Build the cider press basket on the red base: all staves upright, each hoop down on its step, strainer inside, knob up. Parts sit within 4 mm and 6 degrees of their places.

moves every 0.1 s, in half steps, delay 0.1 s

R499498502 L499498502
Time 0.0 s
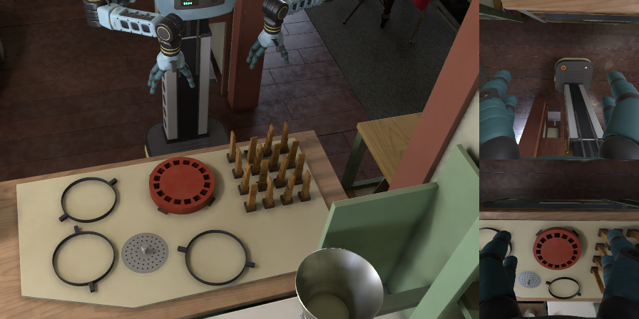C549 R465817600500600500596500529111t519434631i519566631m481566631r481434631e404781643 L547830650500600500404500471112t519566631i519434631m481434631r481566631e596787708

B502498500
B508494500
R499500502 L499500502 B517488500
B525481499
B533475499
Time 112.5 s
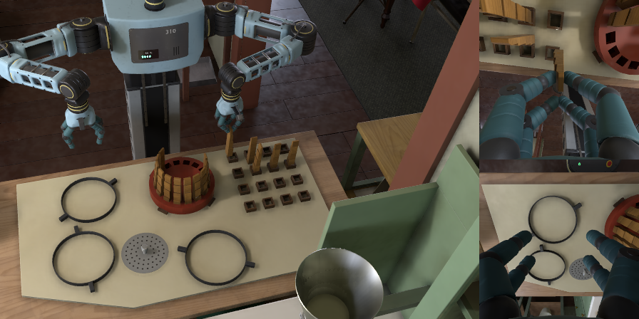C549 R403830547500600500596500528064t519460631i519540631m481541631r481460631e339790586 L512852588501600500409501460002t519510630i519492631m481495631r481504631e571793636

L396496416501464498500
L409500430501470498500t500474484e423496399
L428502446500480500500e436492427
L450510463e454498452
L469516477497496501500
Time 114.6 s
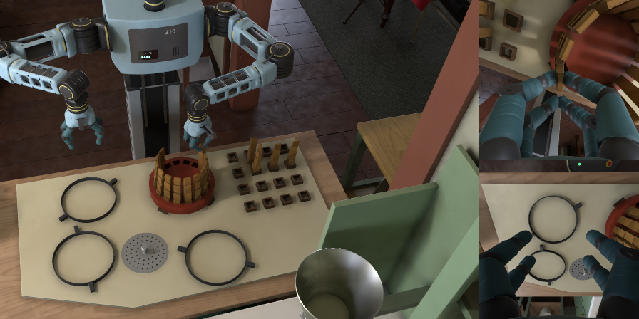C549 R402830546500600500596500528064t519460631i519541631m481541631r481460631e339790586 L489856569505600504422506438001t519509629i519492630m481495630r481504630e551794608

L501514503t500484492i500528482m500527482r500473482
L501514503t500497499i500505498m500505498r500495498
L501514503t500502500i500498500m500498500r500502500
Lt500503500i500496500m500496500r500504500
Lt500503499
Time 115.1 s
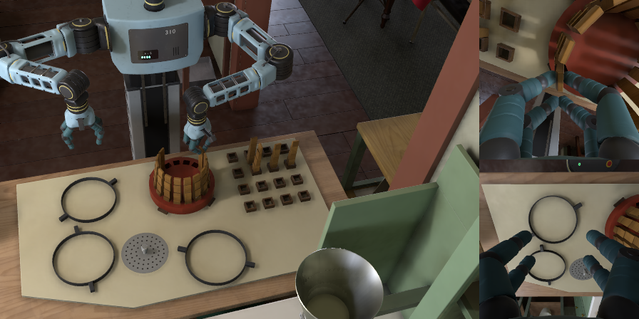C549 R402830546500600500596500528064t519460631i519541631m481541631r481460631e339790586 L489859569505600504422506438005t519511630i519490631m481493631r481506631e551795608

L502502501t500502500
Li500498500m500495500r500505500
Lt500500501i500498500m500495500r500506500
Lt500500501i500498500m500495500r500506500
L501488503t500504501i500494500m500493500r500508500
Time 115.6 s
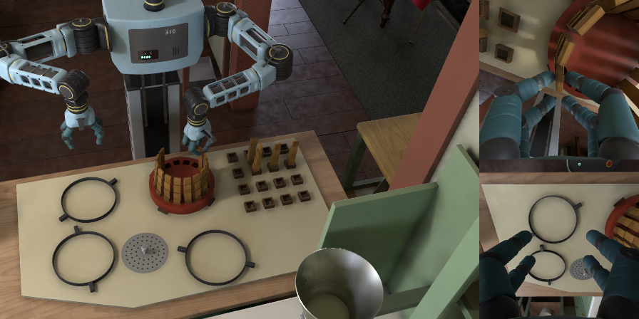C549 R402830546500600500596500528064t519460631i519540631m481540631r481460631e339790586 L489860569505600504422506438011t519514630i519487631m481487631r481512631e551795607

L501468503t500505501
L517450503498504499500
L546440504497510501500
L580448506499518502500
L607466507498522503500
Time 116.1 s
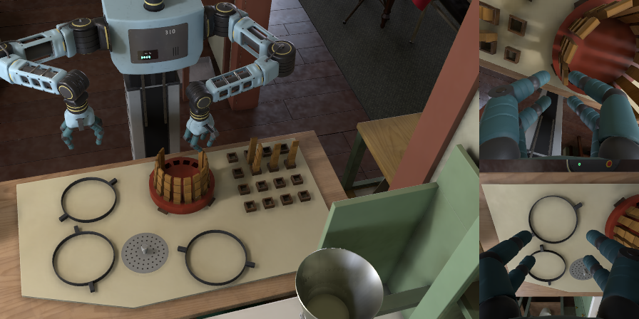C549 R402830546500600500596500528064t519460631i519540631m481541631r481460631e339790586 L493852569505600503420506441021t519519631i519481631m481481631r481519631e552793609

L623484508498524503500
L630496507498524503500
L633500507499526502500
L633500507499526502500
L631502506499526502500
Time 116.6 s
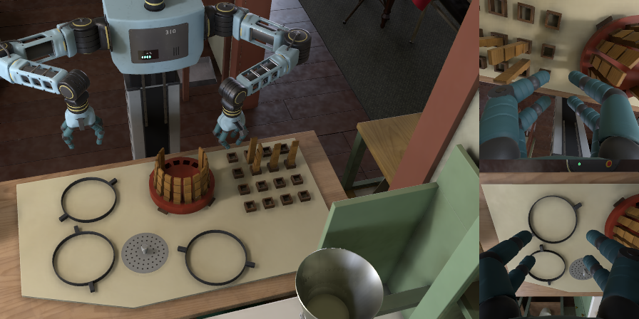C549 R403830546500600500596500528064t519460631i519540631m481540631r481460631e339790586 L518850569502600501411503455022t519519631i519481631m481481631r481519631e566792625

L629506506498524503500
L613518506498522503500e523506560
L588530505497518501500e513504540
L555532505498514499500
hold
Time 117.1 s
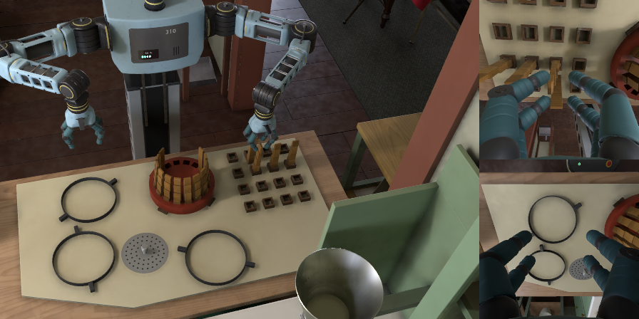C549 R403830547500600500596500528064t519460631i519540631m481540631r481460631e339790586 L541853570500600500405500470022t519519631i519481631m481481631r481519631e572794639

L508508502
hold
L499500502500500500500
hold
Lt500495500i500504500m500504500r500495500
L499512502
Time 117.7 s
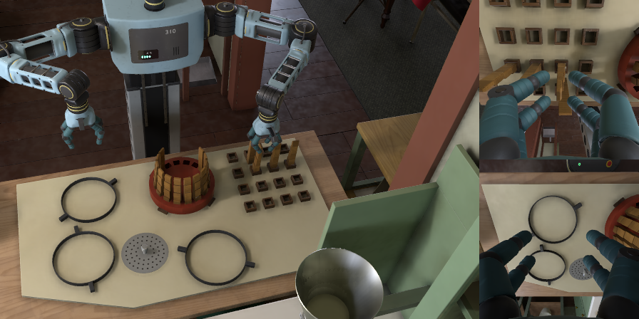C549 R403830546500600500596500528064t519460631i519540631m481540631r481460631e339790586 L543855570500600500404500472021t519519631i519481631m481481631r481519631e572794641

L499524502500502500500t500495500i500504500m500504500
L499536502t500495500i500504500m500504500r500495500
L499538502t500495500i500504500m500504500r500495500
L501532503t500495500i500504500m500504500r500495500
L501522503t500495500i500504500m500504500r500495500
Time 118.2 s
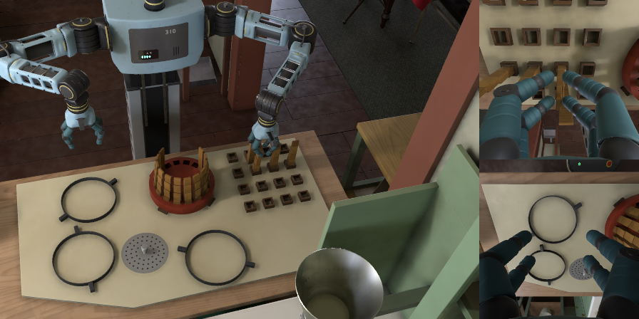C549 R403830546500600500596500528064t519460631i519541631m481541631r481460631e339790586 L543860570500600500404500473007t519510631i519487631m481487631r481512631e572796640

L501512503t500495500i500504500m500504500r500495500
Lt500496500i500504500m500499500r500501500
Li500504501r500501500
Li500504501
Li500501499m500502499r500498499
